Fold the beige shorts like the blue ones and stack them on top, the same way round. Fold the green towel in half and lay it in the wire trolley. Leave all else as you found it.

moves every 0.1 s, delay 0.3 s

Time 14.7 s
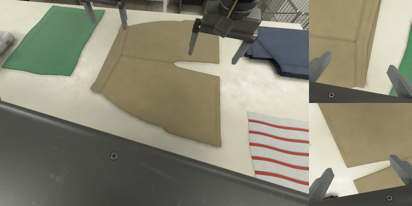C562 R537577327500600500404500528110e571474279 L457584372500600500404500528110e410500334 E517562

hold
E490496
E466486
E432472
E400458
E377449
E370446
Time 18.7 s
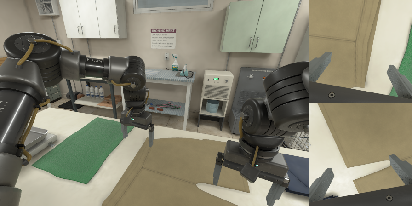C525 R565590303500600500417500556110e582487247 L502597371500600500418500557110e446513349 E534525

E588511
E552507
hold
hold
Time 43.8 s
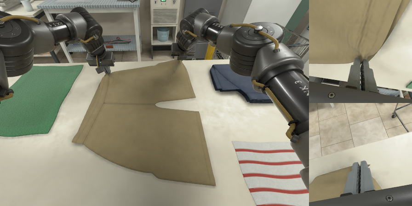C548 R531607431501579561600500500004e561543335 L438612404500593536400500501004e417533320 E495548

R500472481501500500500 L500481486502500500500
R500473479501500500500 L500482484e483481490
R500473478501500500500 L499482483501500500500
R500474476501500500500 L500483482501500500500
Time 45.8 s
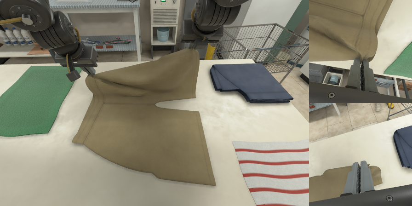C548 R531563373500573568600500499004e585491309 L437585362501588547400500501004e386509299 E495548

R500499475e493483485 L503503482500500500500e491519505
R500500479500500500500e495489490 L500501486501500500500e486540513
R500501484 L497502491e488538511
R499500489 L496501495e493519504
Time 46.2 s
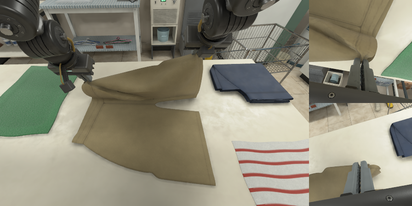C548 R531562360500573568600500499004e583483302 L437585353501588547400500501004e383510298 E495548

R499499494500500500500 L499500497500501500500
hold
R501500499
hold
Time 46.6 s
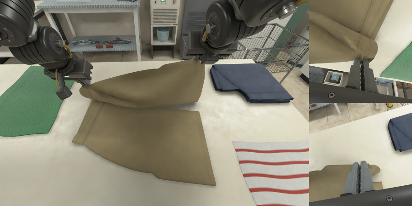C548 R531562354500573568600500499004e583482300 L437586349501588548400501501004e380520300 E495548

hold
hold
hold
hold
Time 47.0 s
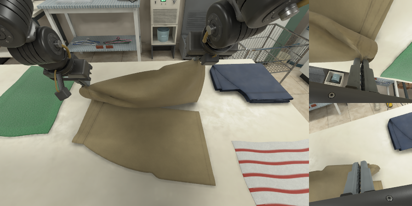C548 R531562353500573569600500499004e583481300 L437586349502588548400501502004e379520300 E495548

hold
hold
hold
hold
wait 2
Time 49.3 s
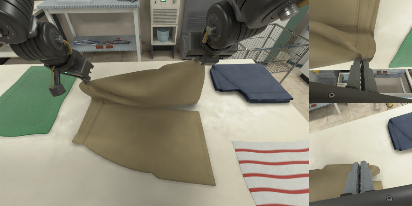C548 R531562353500573569600500499004e583482300 L437583353501586551403488522004e382510297 E495548

hold
hold
hold
hold
R500500501 L500499500
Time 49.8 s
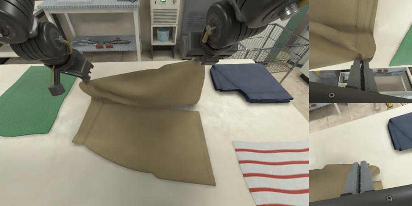C548 R531562353500573569600500499004e583481300 L437583353500586552403487522004e382510297 E495548

L500499501 B498500500
R500500502 L500499503 B497500500
R500499503 L500500503 B496500500
R500499504 L499500504 B496500500
R499500506 L499500506 B494500500
R499500507 L499500507 B493500500
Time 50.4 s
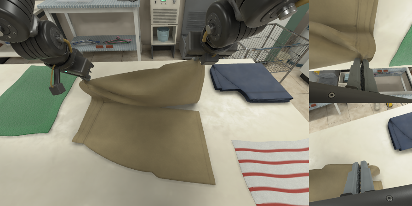C548 R531562354500573569600500499004e583482301 L437583354500586552403487522004e382510297 E495548

R499500508 L499499507 B492500500
R500499508 L499499508 B492500500
R500499509 L499499510 B491500500
R499500510 L499500511 B490500500
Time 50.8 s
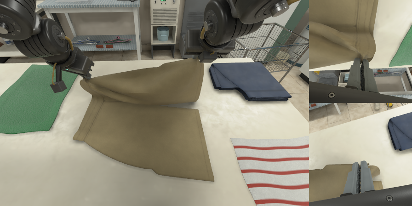C548 R530562357500573568600500499004e583483302 L437583356500586552403487522004e382511298 E495548

R499500511 L499500511 B489500500
R499499512 L499499511 B488500500
R499499513 L499499513 B487500500
R499500513 L499499514 B486500500
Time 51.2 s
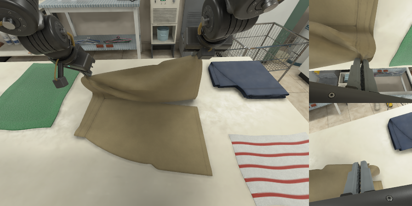C548 R530562361500573568600500499004e583485304 L436583361500586552403487522004e383512299 E495548

R499500514 L499500514 B486500500
R499500515 L499500515 B486500500
R499499516 L498500516 B485500500
R499499516 L498499516e505500503 B484500500
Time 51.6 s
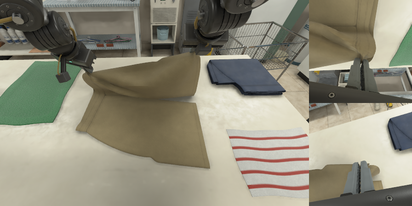C548 R529562367500573568600500499004e583487306 L436583367500586551403487522004e384513301 E495548

R498500516 L498499516e506500504 B483500500
R498499516 L499499516e506501504 B484500500
R499499517 L499500517 B484500500
R499500518e496503504 L498500518 B483500500
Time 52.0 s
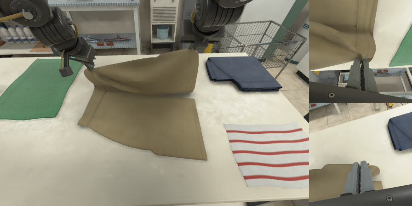C548 R529562374500573568600500499004e582489309 L435583374500586552403487522004e387514302 E495548

R498501518 L498500519 B482500500
R498499516 L498499517 B483500500
R498499517 L498499517 B482500500
R499499518 L498499518 B482500500
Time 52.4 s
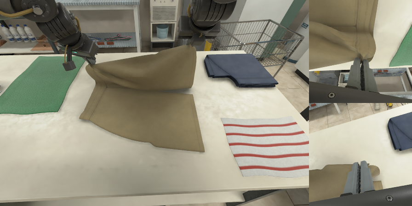C548 R528562381500573568600500499004e580491310 L435583381500586551403487522004e390515305 E495548

R499500518 L499500518 B483500500
R499499518 L499500518 B483500500
R498500518 L498500518 B483500500
R498500517 L498499517 B483500500
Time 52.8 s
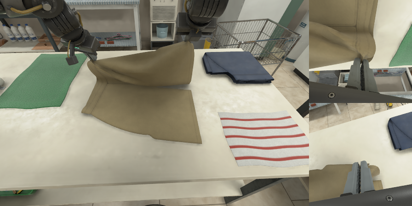C548 R528562388500573568600500499004e579493314 L434583387500586551403487522004e392516308 E495548

R499499517 L498499517 B483500500
R499499516 L499499516 B484500500
R499500516 L499499516 B484500500
R498500516 L499500516 B485500500
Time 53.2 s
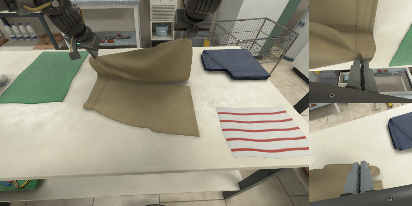C548 R527562396500573568600500499004e576496316 L433583395500586551403487522004e398518310 E495548

R498499515 L499500515 B486500500
R499499514 L498500514 B486500500
R499500514 L498500514 B486500500
R499499513 L499499513 B487500499
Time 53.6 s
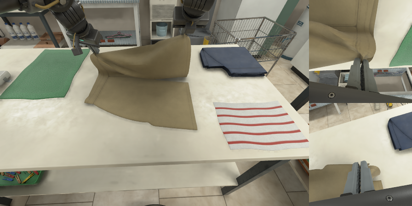C548 R526562402500573569600500499004e573499318 L433583402500586552403487522004e403520313 E495548

R499499512 L500498512 B488500500
R499500512 L499499512 B489500500
R499500511 L499500511 B490500500
R499499510 L498500510 B490500500
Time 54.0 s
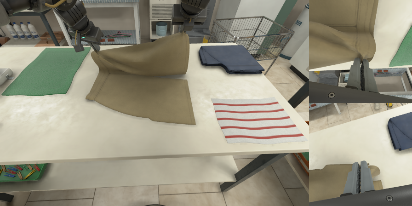C548 R526562407500573569600500499004e571500320 L432583407500586551403487522004e407521315 E495548

R499500508 L499500509 B491500500
R500500507 L499499507 B492500500
R500499507 L500499506 B493500500
R500500506e494500500 L499500506 B494500500
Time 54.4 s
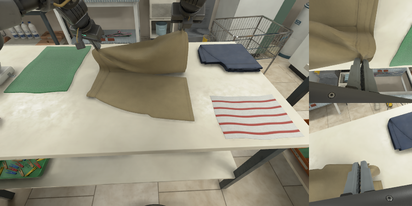C548 R525562412500573569600500499004e568502321 L432583411500586551403487522004e412523317 E495548

R499499505 L499500506 B495500500
R499499503 L500500504 B496500500
R499500502 L500499503
R500500502 B499500500
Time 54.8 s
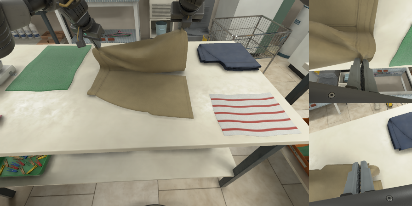C548 R525562415500573569600500499004e565503321 L431583414500586551403487522004e418525318 E495548

L500500501
hold
hold
hold
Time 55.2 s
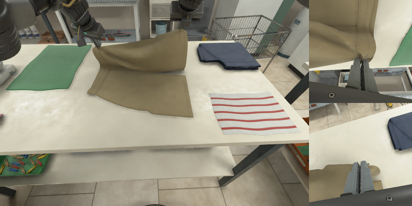C548 R525562416500573569600500499004e565503322 L431583415500586552403487522004e419525319 E495548

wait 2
R500500500
hold
R500500498 L500500499
R499499494 L499500496
R499498489 L499499492
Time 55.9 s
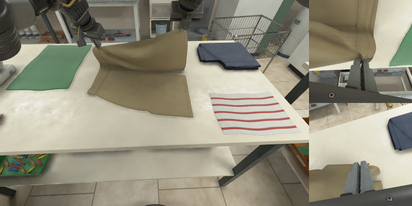C548 R525562416500573569600500499004e565503322 L431583415500586552403487522004e419525319 E495548

R499498484 L499498489501499499500
R500499479501500500500 L499499488502499499500
R500500476 L499500486502499499500
R500501472501500500500 L500500483502499499500
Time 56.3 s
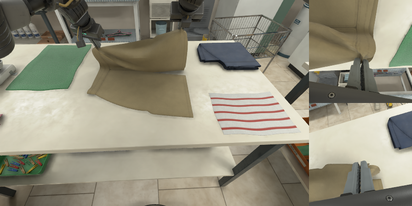C548 R525562413500573569600500499004e566502321 L431583413500586552403487521004e416524318 E495548

R500503468 L500501481502498499500
R500504465501500500500 L499502479502498499500
R499505464501500500500 L500503479503498498500
R500507464501500499500e506489491 L500504480503498498500
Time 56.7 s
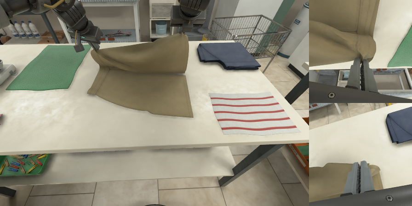C548 R525562401500572570600500499004e573498318 L431583406500584555402488519004e403523314 E495548

R500508465501501499500 L500506481
R500510466501500500500 L499506481502499499500
R500511468501500500500 L499507481503498499500
R500513469 L499507482503498498500
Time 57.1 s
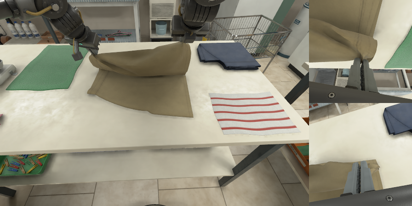C548 R525565386501570571600500499004e576494314 L431585398500582558402489516004e394523310 E495548

R500514469501500500500 L500508482502498498500e487501493
R500515470501500500500 L499509483502498499500
R500515472e488495498 L500509484502498499500
R500516473501500500500 L500510484502499499500
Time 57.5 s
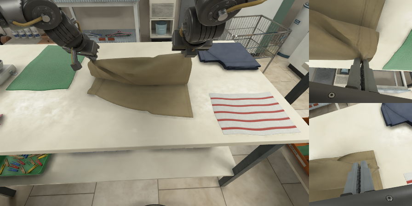C548 R524570375501569572600500499004e576493313 L431587392501579561401491513004e388525308 E495548

R500518474 L499511485503499498500
R500519475501500500500 L499511486503498498500
R500520477 L499511487502498498500
R500521477501500499500e466497498 L500512488502499499500
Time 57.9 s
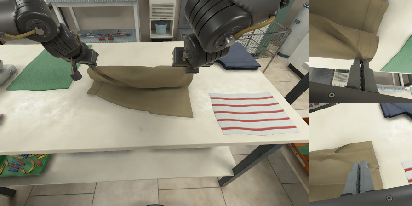C548 R525576364500567574600500499004e572492313 L430591385500577563401492510004e383526305 E495548

R500522479e459495495 L500513489503499499500
R500521481501500500500 L499513489503498499500
R499522482501500500500 L499514489502498498500
R500524484501500500500e454509499 L500515491502498498500
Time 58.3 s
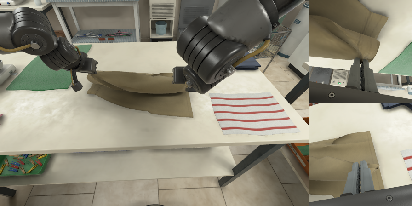C548 R524585354500566575600500500004e562492313 L430596380501575566401494508004e379529303 E495548

R500523487e452508494 L500513493502499499500
R500519489501501500500 L499511494502499499500
R500516491 L500509495502499499500
R501513494 L501508497502499499500
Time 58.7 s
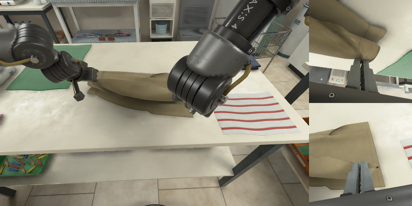C548 R524594347500565576600500500004e545494313 L430602376501572569400496505004e376533303 E495548

R502510497500500499500 L501506498
R501507497 L500504499
R499503498501500500500 L500502499
hold
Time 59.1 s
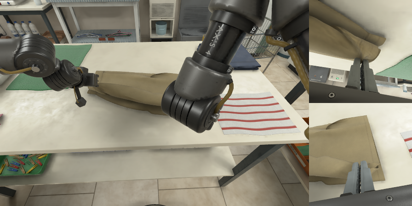C548 R525600344501565576600500499004e532498313 L430606375501570571400497504004e375537303 E495548

hold
R501500500
L500499500
hold
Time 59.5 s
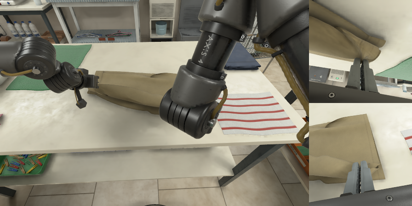C548 R525602344501564577600500499004e528501313 L430607374501570571400497504004e375538303 E495548

hold
L500499499
hold
L500499500
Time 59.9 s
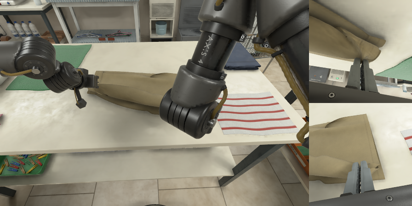C548 R525602344501564577600500499004e528501313 L430606374501570571400497504004e375537303 E495548

hold
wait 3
R501495502 L500497501
R501489505 L500494503
R500482510 L501491506
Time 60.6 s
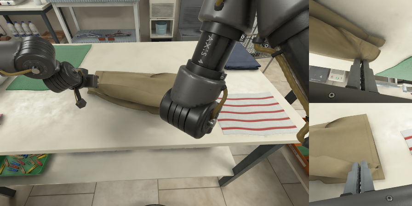C548 R525602344501564577600500499004e528501313 L430606374501570571400497504004e375537303 E495548

R500477513501499500500 L501489509
R501473517 L501486512500500501500e506489502
R501469521501500500500 L501485513500501501500e506489502
R501469523501500500500 L501484514500501501500e506490502
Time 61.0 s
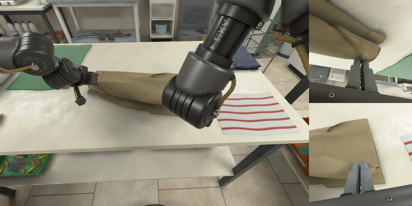C548 R525595347501564577600500499004e538495312 L430603377501570571400497504004e375536303 E495548

R501470524502500500500 L500485515500501501500e505494502
R500472525 L500486516500501501500e507493503
R500474527 L500486516500501501500
R500475528502500500500 L500486516501501501500
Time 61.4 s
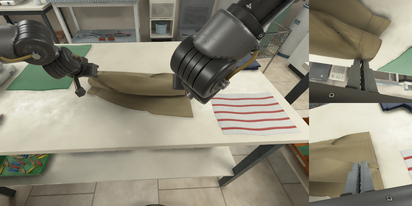C548 R525583356501562578600500499004e555488310 L430597382501571571400496505004e378532304 E495548

R501474530e526502501 L501487517
R501475532502500500500e527508505 L500487518500501501500
R501477533 L501488518500501501500
R501481534 L501489519
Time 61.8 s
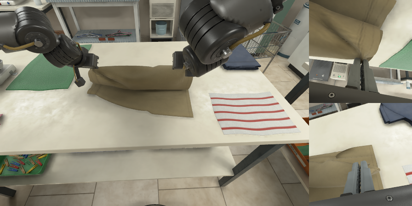C548 R525572368501561579600499499004e567487309 L430592389501570571400495506004e381530305 E495548

R500484535502500501500 L500491519500501501500
R500489535 L500494519
R501493535502500500500 L500496519500501501500
R501497536 L500497520
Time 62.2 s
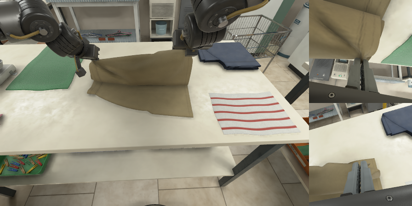C548 R525564382501560580600500499004e574490312 L431587397501571571401493508004e385528307 E495548

R500498537e496511509 L500497520501500501500
R500498537501500500500e496513511 L500498520501501501500
R500497537e499519514 L500499520
R500499534e499520514 L500499519500501501500
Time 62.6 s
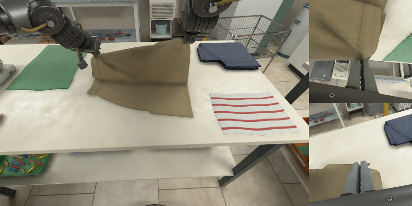C548 R525563397501559581600500499004e574495315 L431586405501571571401492509004e389529310 E495548

R501500530501500500500e496516510 L501499516
R500499523e494509506 L500498512
R499498515 L499498508501500501500
R499498507
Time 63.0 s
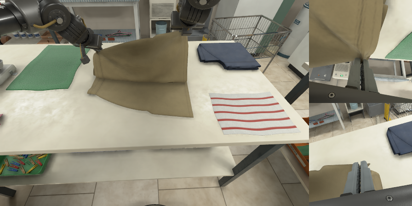C548 R525562411501558581600500499004e572502320 L431586413501571571401491510004e395530313 E495548

R500500502 L500500501
hold
hold
hold
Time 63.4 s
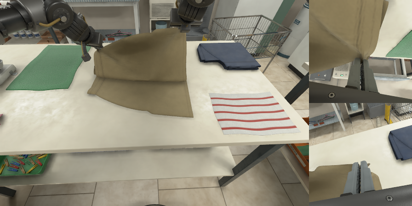C548 R525562416501558582600500499004e571504322 L431585415500570571401490510004e397530314 E495548

hold
hold
hold
hold
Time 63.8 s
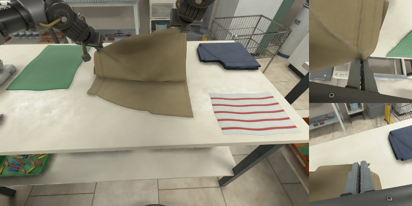C548 R525562416501558582600500499004e571504322 L431586415500570571401490510004e397530314 E495548

hold
R500499500
hold
hold
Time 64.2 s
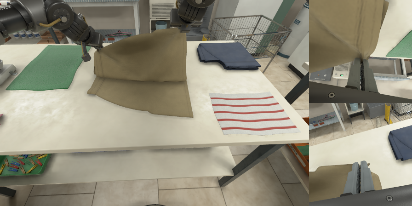C548 R525562416501558582600500499004e571504322 L431586415500570571401490510004e397530314 E495548

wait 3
R500496501501500500500 L501497502
R500492503502500501500 L501495505501500499500
R501489506502500501500 L501492509503500499500
R501488507502500500500 L500491511505499499500
R500489508503500500500 L500492512506499499500
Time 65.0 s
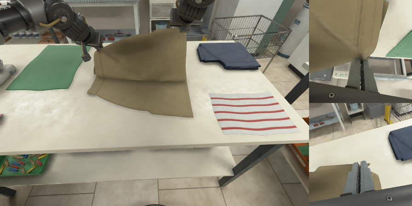C548 R525561416501557582600500499004e571504322 L431585416501570571401490510004e398530314 E495548

R499489509503500500500 L500493512506498498500
R500490511503500500500 L500494513506498498500e503501501
R500491511504500500500 L501495513506499499500
R501492511505500500500 L501496513507499499500
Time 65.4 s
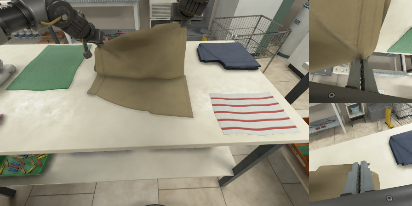C548 R525557419501555584600500499004e570504321 L431582420501566575401491509004e398531315 E495548

R501492511505500500500 L500498513507499498500
R500494510504500500500 L500498512507499498500
R499495508503500500500 L500498509505499499500
R500497505 L500499505
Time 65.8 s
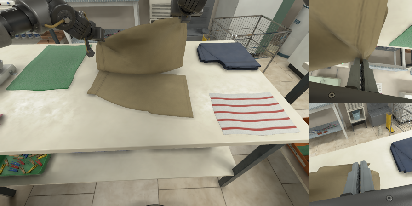C548 R525554423501550586600501499004e569504322 L431580425501559580400493506004e400532315 E495548

L500499501501500500500
hold
hold
hold
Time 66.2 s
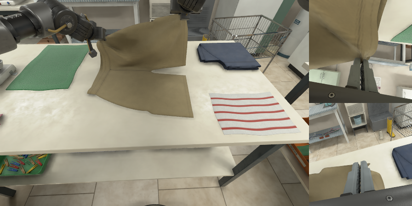C548 R525552427501547588600500499004e568505323 L431580429501554584400494504004e400535316 E495548

hold
hold
hold
hold
